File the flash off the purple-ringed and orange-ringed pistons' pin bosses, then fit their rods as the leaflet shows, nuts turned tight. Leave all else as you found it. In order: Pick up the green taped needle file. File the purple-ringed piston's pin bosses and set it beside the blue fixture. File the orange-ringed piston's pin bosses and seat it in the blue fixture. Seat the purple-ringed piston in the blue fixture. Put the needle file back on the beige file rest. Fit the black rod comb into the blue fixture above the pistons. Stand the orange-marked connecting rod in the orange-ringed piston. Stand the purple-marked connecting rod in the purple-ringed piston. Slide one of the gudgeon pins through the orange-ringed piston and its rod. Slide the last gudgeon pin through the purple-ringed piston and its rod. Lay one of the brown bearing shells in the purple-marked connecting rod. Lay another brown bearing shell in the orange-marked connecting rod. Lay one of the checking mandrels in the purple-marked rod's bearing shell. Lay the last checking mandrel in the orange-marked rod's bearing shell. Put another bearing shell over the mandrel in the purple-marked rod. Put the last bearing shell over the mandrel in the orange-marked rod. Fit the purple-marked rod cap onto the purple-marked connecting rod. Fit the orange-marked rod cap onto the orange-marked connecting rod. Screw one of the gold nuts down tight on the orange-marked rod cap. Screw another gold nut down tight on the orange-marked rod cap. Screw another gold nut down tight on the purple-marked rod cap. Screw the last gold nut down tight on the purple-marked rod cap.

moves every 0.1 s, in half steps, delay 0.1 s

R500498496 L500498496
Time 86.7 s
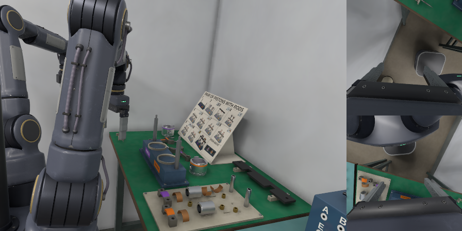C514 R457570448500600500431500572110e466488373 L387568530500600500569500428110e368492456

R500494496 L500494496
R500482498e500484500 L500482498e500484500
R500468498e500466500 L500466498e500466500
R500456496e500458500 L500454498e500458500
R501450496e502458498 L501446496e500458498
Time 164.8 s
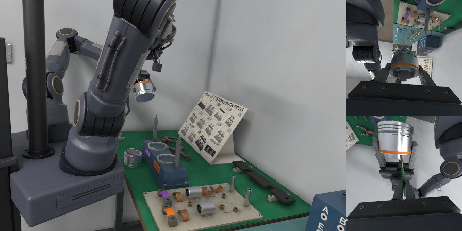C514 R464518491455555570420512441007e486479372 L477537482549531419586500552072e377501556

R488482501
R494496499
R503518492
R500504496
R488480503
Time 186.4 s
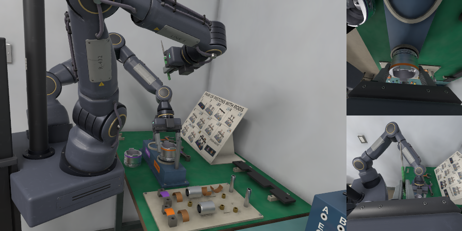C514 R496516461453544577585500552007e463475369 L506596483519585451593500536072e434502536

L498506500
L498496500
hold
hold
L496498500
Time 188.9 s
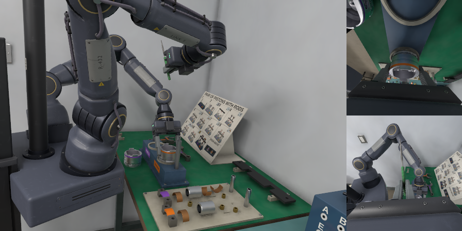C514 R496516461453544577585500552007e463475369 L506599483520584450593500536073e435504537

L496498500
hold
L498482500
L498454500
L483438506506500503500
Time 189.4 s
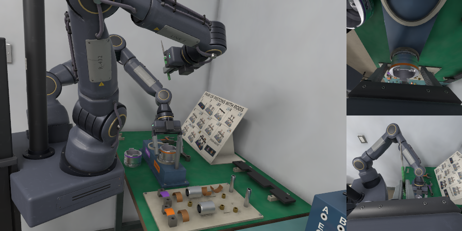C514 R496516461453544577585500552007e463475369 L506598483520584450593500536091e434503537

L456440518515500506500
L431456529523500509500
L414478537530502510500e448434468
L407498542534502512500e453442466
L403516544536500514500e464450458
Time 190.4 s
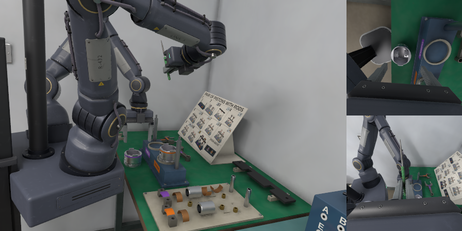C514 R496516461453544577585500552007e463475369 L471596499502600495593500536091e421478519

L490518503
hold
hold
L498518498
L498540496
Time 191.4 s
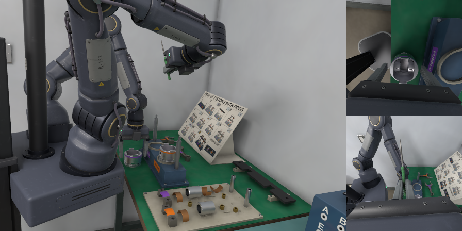C514 R496516461453544577585500552007e463475369 L468613500500600500593500536091e434485515

hold
hold
L496498500502500500460
L496498500502500500460
L498498500500500500460
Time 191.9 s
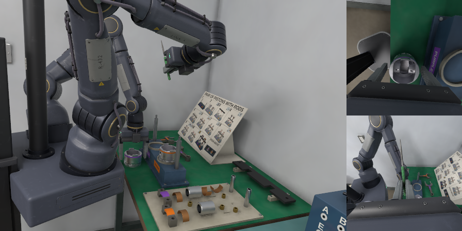C514 R496516461453544577585500552007e463475369 L468614500500600501593500536091e436486514

L498500500500500498460
L498500500500500498460
L498500500500500500490
L498496500500500500490
L498472500500500500490
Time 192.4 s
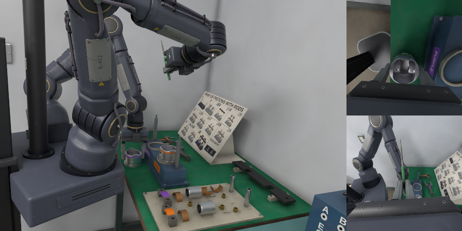C514 R496516461453544577585500552007e463475369 L468614500500600500593500536072e436486514

L500442500
L507422505e442466519
L514418512
L525416521
L537418526
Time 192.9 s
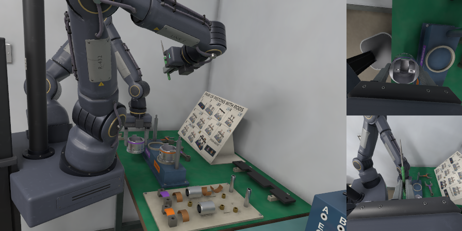C514 R496516461453544577585500552007e463475369 L470597502500600500593500536072e424479517

L551436534
L562462543
L571494550
L567522548
L549538534
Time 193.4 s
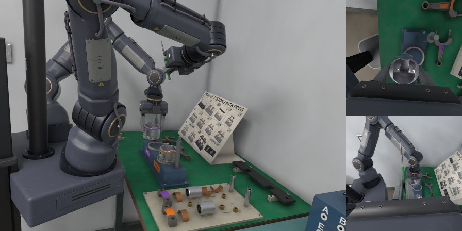C514 R496516461453544577585500552007e463475369 L487587513499600500593501536072e423480520

L525540519e530532514
L509524507
L502506502
hold
hold
L496500499
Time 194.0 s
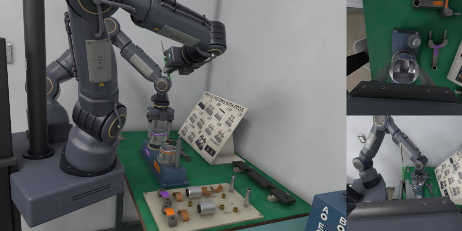C514 R496516461453544577585500552007e463475369 L492594517500600500593500536072e431487523

L496504499
L496506499
L498506498
L498506500
L498506500
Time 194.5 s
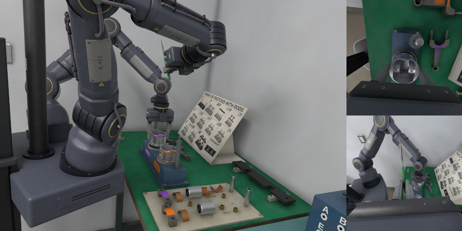C514 R496516461453544577585500552007e463475369 L492596516500600500593500536072e431488523

L498508500
L498508500
L498508500
L496506500
L496504500
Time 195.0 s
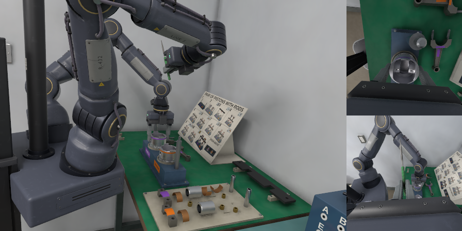C514 R496516461453544577585500552007e463475369 L492598516500600500593500536072e433489523

hold
hold
L498498500
hold
L498500500502500500519
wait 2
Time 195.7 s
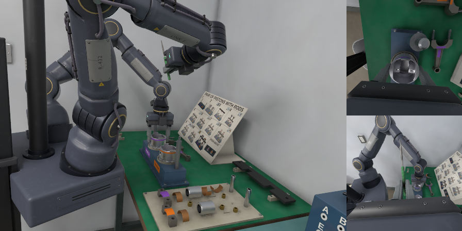C514 R496516461453544577585500552007e463475369 L492599516500600501593500536072e433489523

hold
hold
L498498498
L496480499
L496450499
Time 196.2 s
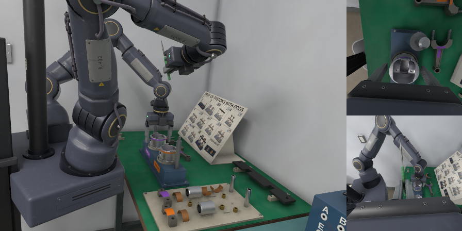C514 R496516461453544577585500552007e463475369 L492599516500600501593500536091e433489523

L482432500500506498500
L456430504498516500500
L428438507498526500500
L410448507500532500500
L402454506500536500500e405462510
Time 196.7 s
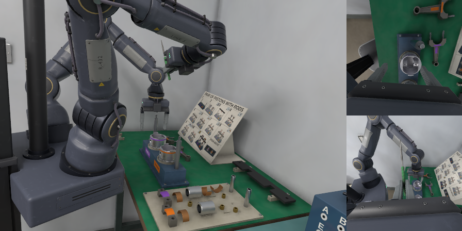C514 R496516461453544577585500552007e463475369 L484584517501600500597499525091e420479523

L402456506500536502500e400466507
L400456509500536502500
L400458509500536502500
L400456507498536502500
L400456507498536502500
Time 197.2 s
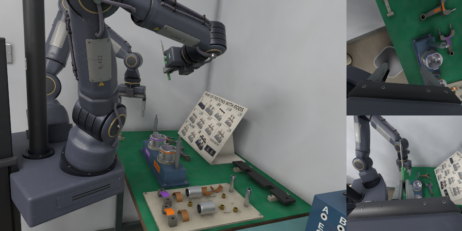C514 R496516461453544577585500552007e463475369 L457572519501600501600499492091e392470522

L400456507500538500500
L400456507500538500500
L402456506500536502500
L400456507498536502500
L400456507498536502500
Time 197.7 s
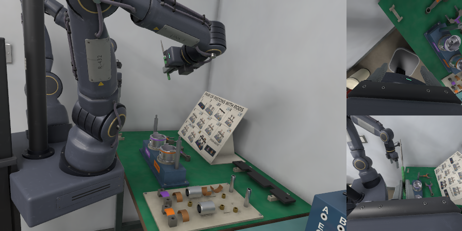C514 R496516461453544577585500552007e463475369 L431560521501600501591499458091e362466505

L400456509500536502500
L406458508500536502500
L410460507498534502500
L426466507498528502500
L450476506500518502500
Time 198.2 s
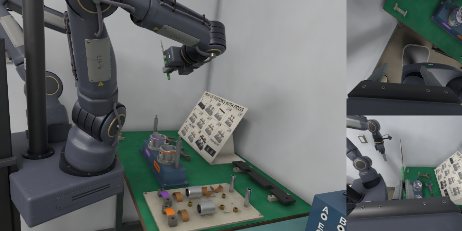C514 R496516461453544577585500552007e463475369 L405548522501600500572499431091e341472481

L474488503500510502500
L490496501
L498498502500500500500
hold
hold
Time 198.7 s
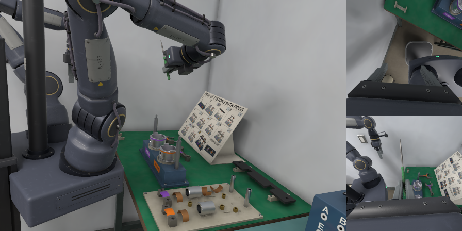C514 R496516461453544577585500552007e463475369 L398545523500600500565500424091e337475476

hold
hold
L502500500
hold
L500500500
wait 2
B502504500
B508514500
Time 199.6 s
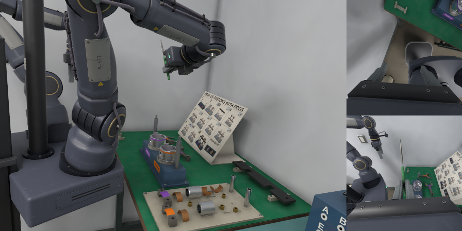C514 R496516461453544577585500552007e463475369 L398545523500600500566500424091e337475476

B513525500
B515529500
B512523500
hold
hold
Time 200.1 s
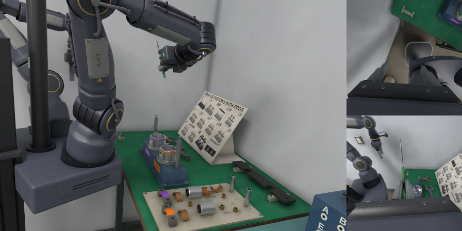C514 R491516474453545576585500552007e459475381 L394546536501600499566499425091e333475488

hold
hold
hold
hold
hold
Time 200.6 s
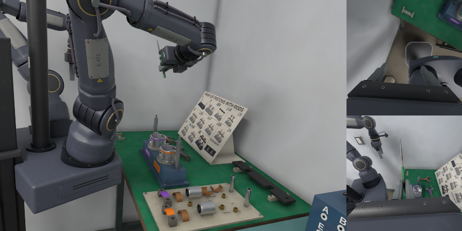C514 R492516473453544577585500552007e459475381 L394545535501600500566500424091e333475488

hold
R488516520502490486500
R477536541502480469500
R469552556503474457500
R466560567504470451500
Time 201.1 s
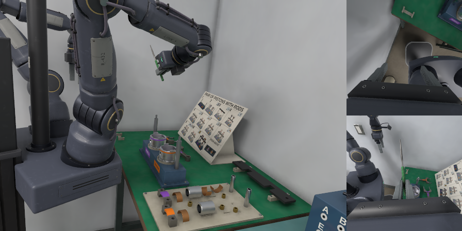C514 R489521479453550573579487560007e461474383 L394545535500600500566500424091e333475488

R463564571505466447500
R463566571505464447500
R463566571504462449500
R463564571504460449500
R463564571502458451500
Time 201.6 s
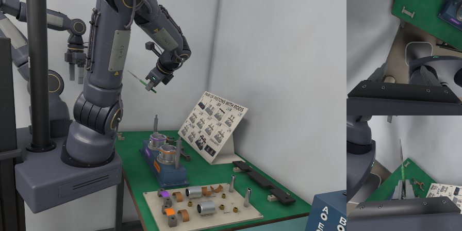C514 R478539499459569559539454580007e470468397 L394545535500600500566500424091e333475488

R463562571502456455500
R463564571500454456500
R464562569499452458500
R462562569499450460500
R463562571497450462500
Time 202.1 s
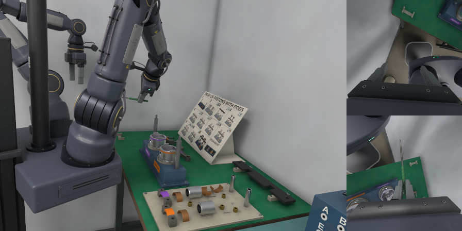C514 R468557518468584543480450584007e474464425 L394545536500600500566500424091e333475488

R463564571496448464500
R463564571496446466500e471522623
R464562569494444468500
R464560569492442471500
R464562569491442473500
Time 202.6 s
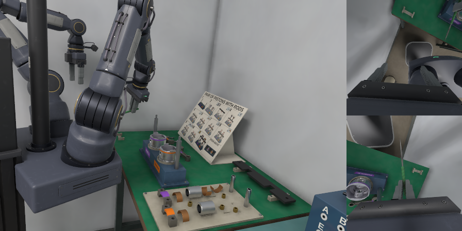C514 R458574537480595525428468561007e468469458 L394545536500600500566500424091e333475488

R462562569489442475500
R464560567487442479500
R464558567488442481500
R464560567486442484500
R464560567484442486500
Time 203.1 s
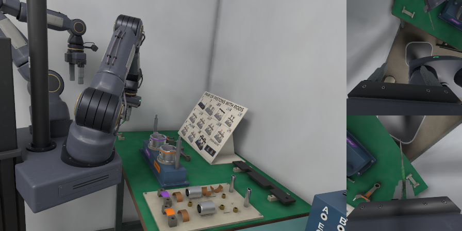C514 R448592557492600505401491514007e459486487 L394545536500600500566500424091e333475488

R466558567482442488500
R470554564485444490500
R476554547489458491500
R486550530493474493500
R492530513498486496500
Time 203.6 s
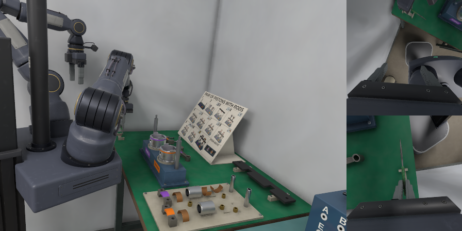C514 R439608573504599488405500468007e449517507 L394545536501600500566499424091e333475488

R498508502502496500500
hold
hold
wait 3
R502496498
hold
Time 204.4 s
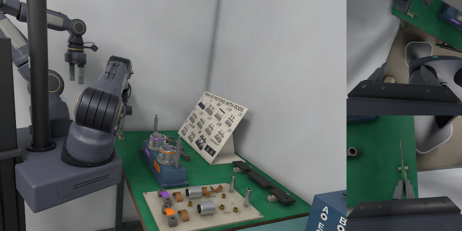C514 R439610574505599488406500465007e447523508 L394545536501600500566499424091e333475488

hold
hold
R498514498
R498528500498498500500
R498530500
